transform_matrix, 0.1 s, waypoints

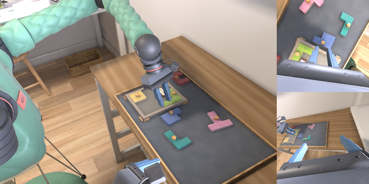R 433 -571 1000, 80 28 -52, 30 -95 -6, 110. L 614 -175 835, 11 -32 -94, -95 -32 0, 28. Camera 297 -813 1460, 25 74 -63, 91 -40 -9
right matrix: 0.514 0.299 0.804 0.433 0.111 -0.952 0.284 -0.571 0.850 -0.057 -0.523 1.000; gripper: 0.110
left matrix: 0.306 -0.946 0.107 0.614 -0.891 -0.324 -0.317 -0.175 0.334 0.002 -0.942 0.835; gripper: 0.028

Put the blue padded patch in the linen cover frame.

right matrix: 0.513 0.300 0.804 0.432 0.111 -0.952 0.284 -0.571 0.851 -0.056 -0.522 1.000
left matrix: 0.202 -0.977 0.076 0.625 -0.919 -0.215 -0.330 -0.199 0.339 -0.003 -0.941 0.808
